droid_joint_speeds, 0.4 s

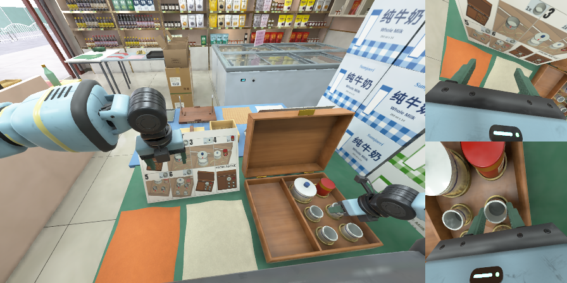R joints 26 95 -48 109 70 -34 28, 349 -532 48, 29 1 -96, 0 -100 -1, 44. L joints 118 30 -92 110 87 -90 90, 463 102 279, 17 3 -98, 17 -99 0, 85. Torso joints 458. Base. Head -6 42. Camera 165 -8 631, 74 -7 -67, -10 -100 0

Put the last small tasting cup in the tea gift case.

[0.00, -0.01, -0.01, -0.01, -0.02, 0.01, 0.01, 0.65, 0.00, 0.00, 0.00, 0.00, 0.00, 0.00, 0.00, 0.23, 0.000, 0.000, 0.000, 0.000, 0.00, 0.00]
